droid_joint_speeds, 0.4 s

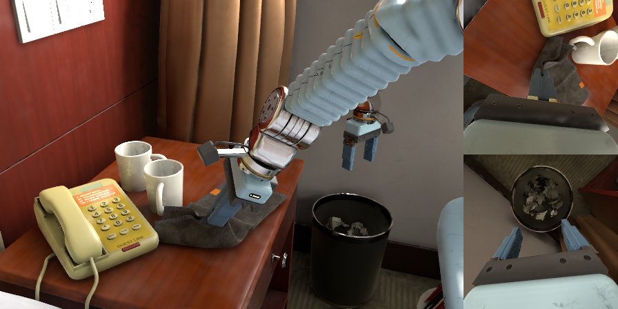R joints 29 27 -13 115 -22 28 15, 381 -472 440, 0 -1 -100, 58 82 -1, 80. L joints -15 29 1 113 -68 25 -81, 583 108 582, 51 -4 -86, 41 -87 28, 3. Torso joints 249. Camera 364 702 1007, 28 -85 -44, -95 -32 1

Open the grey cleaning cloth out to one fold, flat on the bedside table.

[0.00, 0.00, 0.00, 0.00, 0.00, 0.00, 0.00, 0.15, -0.02, -0.04, -0.14, 0.12, 0.08, -0.17, 0.62, 0.99, 0.000]
